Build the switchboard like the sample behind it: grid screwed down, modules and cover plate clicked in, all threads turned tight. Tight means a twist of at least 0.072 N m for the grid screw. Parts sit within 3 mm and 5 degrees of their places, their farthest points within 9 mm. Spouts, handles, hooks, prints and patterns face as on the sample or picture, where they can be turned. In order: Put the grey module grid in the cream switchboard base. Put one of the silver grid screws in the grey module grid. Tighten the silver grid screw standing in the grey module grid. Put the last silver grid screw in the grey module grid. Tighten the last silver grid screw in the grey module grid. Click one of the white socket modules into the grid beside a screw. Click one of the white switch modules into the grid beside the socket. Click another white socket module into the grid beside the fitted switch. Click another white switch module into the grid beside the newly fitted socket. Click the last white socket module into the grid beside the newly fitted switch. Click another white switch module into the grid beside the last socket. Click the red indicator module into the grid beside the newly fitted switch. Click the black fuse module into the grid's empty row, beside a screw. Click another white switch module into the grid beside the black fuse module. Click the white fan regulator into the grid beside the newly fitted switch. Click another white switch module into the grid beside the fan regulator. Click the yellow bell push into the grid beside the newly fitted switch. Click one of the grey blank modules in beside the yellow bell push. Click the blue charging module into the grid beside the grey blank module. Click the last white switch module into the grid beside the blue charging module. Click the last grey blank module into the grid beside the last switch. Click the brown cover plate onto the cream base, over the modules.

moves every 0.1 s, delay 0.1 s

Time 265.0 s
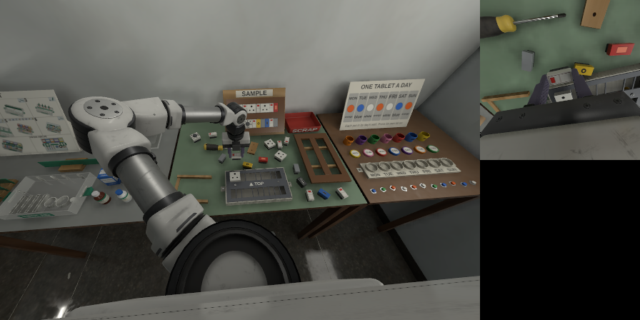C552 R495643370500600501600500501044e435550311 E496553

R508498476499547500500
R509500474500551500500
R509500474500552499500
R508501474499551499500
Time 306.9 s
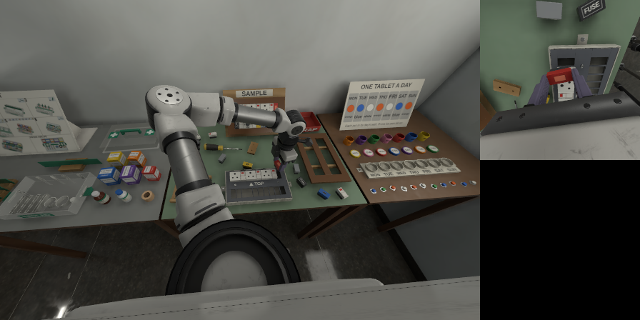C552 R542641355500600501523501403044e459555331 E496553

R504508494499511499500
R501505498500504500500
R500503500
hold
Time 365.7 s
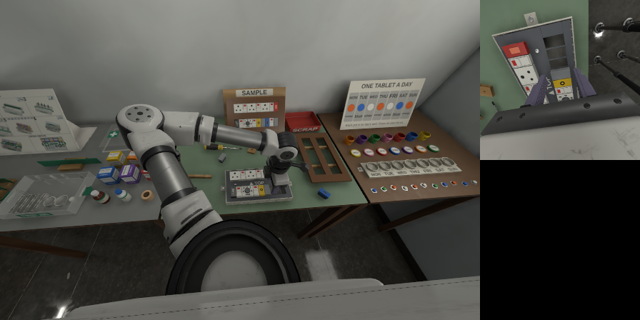C552 R534641331500600500515500401052e447561325 E496553

R565502498500478500500
R568502498500478500500
R567503498501478500500
R566503497501478500500
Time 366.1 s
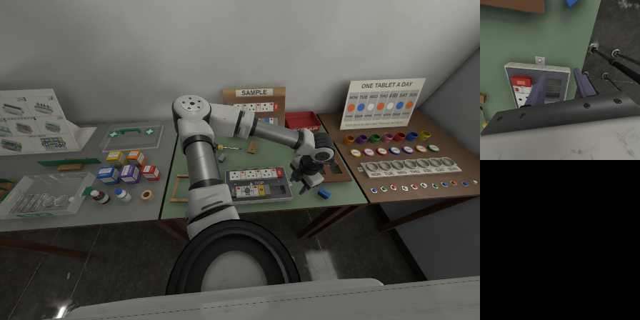C552 R564642330500600500548500412052e480565340 E496553

R560504497501480499500
R547508499501484499500
R531510500501489499500
R515509500
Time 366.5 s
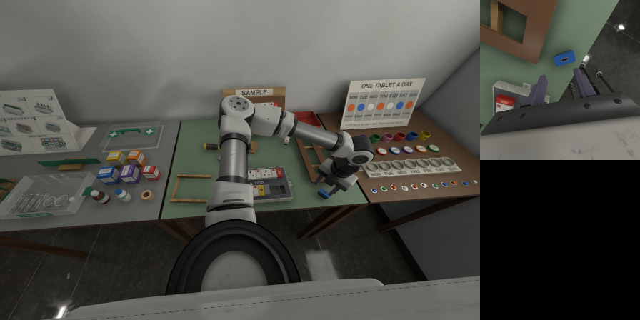C552 R586644329499600500568500427052e498568342 E496553

R504506500
hold
R500500501500500500500
R500500501
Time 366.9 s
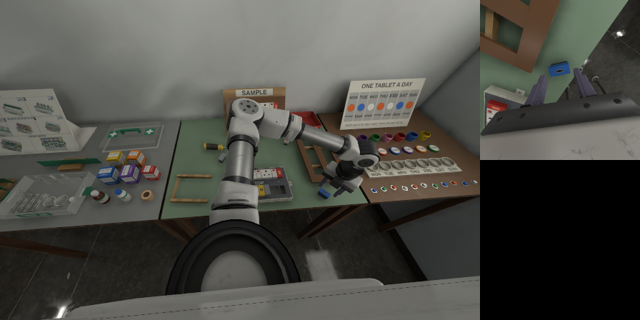C552 R590647329500600501571500430052e502569342 E496553

hold
hold
R500505500
R500511500
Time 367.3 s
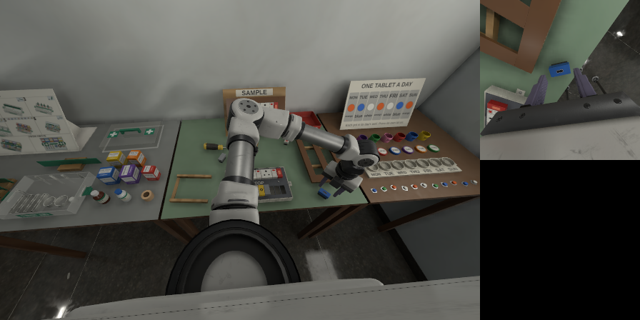C552 R590648329500600500571500430052e503570342 E496553

R500517500
R499519501
R499514500
R500506500500500500460
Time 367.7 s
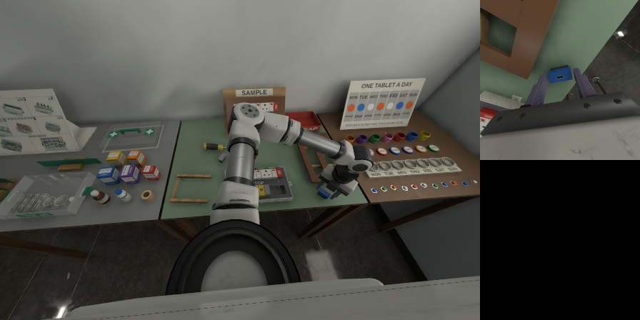C552 R590655329500600500571500430052e503573342 E496553

R500501500500500500460
R500500500500500500460
hold
R500500500500500500490
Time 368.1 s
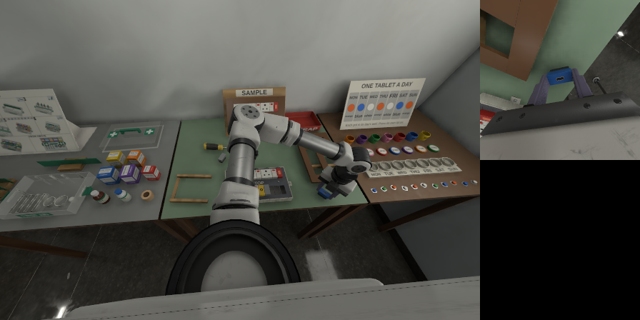C552 R590655329500600500571500430044e503573342 E496553

R500500500500500500490
R500499500500500500490
R500494500
R500487500
R498474501
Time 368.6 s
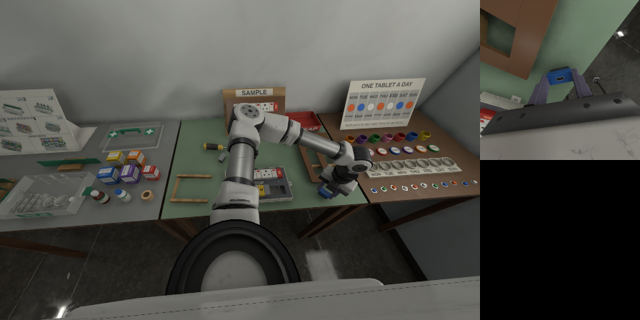C552 R590653329500600500571500430044e503573342 E496553

R494465501500502500500
R482469501499507500500
R468480501499512500500
R452491502499517500500e450495496
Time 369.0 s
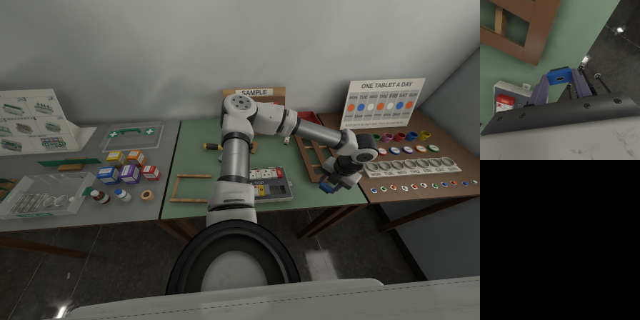C552 R584641330500600500566500425044e498566342 E496553

R441497502499521500500e439499492
R436500503500523500500
R436500503500524501500
R437501502499523501500
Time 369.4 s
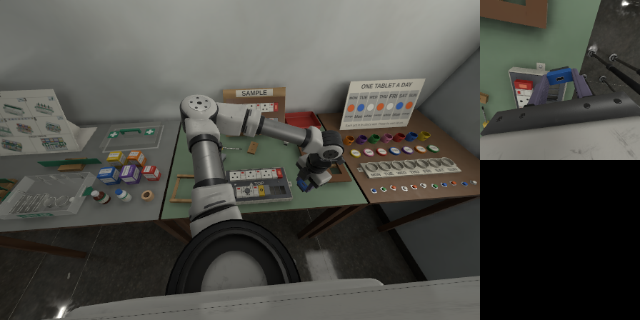C552 R559640331501600501539500408044e473565338 E496553

R442501502499521500500
R455505502500517500500
R469509501500512501500
R484509501500506501500
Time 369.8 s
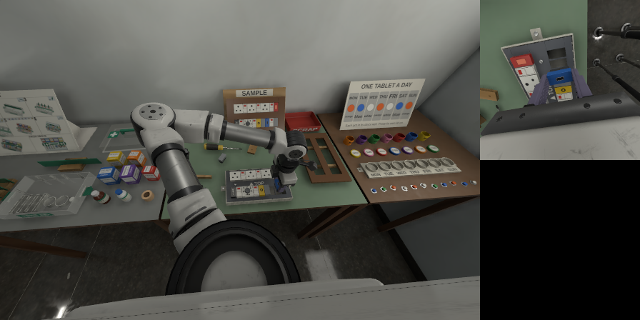C552 R537641332501600500512500401044e450563327 E496553

R494506501
R499503500
hold
hold
